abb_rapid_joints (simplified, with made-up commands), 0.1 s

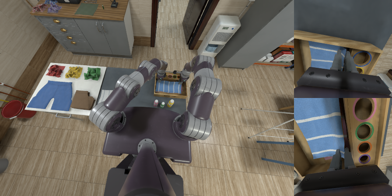R joints 10 66 27 57 0 30 79, 521 -274 865, -1 0 -100, 100 1 -1, 14. L joints -29 83 10 42 0 44 -61, 524 -69 866, 0 0 -100, 100 0 0, 14. Torso joints 863. Base. Camera 0 3 1713, 36 4 -93, 9 -100 0
T_ROB_R: MoveAbsJ [10.4,66.2,26.6,57.3,0.2,30.2,79.0], v10, fine, tool0;
T_ROB_R: g_MoveTo 14.2;
T_ROB_L: MoveAbsJ [-29.2,83.3,10.3,42.2,-0.3,44.2,-60.7], v10, fine, tool0;
T_ROB_L: g_MoveTo 14.2;
Set_torso [862.9];
Set_base [0.0,0.0,0.0];

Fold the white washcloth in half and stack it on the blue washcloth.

T_ROB_R: MoveAbsJ [10.5,66.5,26.4,56.9,0.2,30.5,78.9], v20, fine, tool0;
T_ROB_L: MoveAbsJ [-29.1,83.5,10.1,41.9,-0.3,44.4,-60.7], v20, fine, tool0;
